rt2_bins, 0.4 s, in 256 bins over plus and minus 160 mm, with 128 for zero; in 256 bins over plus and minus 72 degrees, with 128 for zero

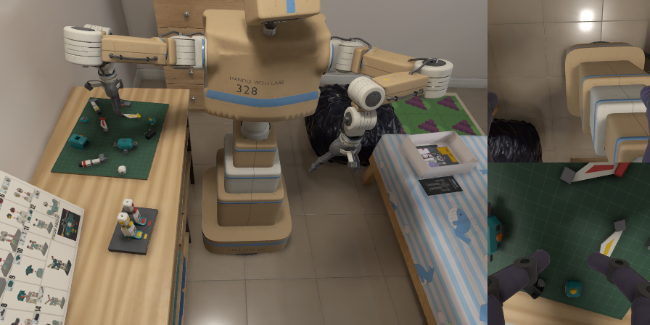R -9 -551 898, 1 0 -100, -98 -20 -1, 34, tips 0 -26 146, 0 25 147. L 345 219 967, 0 0 -100, 0 -100 0, 126, tips 0 75 146, 0 -74 147. Base. Camera 943 -171 1784, -61 9 -79, 6 100 7

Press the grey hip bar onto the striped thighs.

0 58 111 117 128 128 106 185 128 128 128 128 128 128 128 128 128 128 128 128 0 128 128 128 128 128 128 128 128 128
